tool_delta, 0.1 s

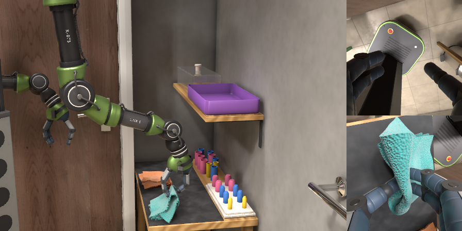R -4 659 1496, -26 97 -3, -96 -26 -6, 5, tips 0 -10 144, 12 12 146, -12 12 146. L -446 526 1688, 0 100 0, 98 0 -18, 56, tips 0 37 145, 12 -36 147, -12 -36 146. Base. Camera 1480, 0 24 97, 100 0 0

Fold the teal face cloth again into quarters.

R500499501500500500495t500510496i500491497m500491497 L500500500i500499500m500500500
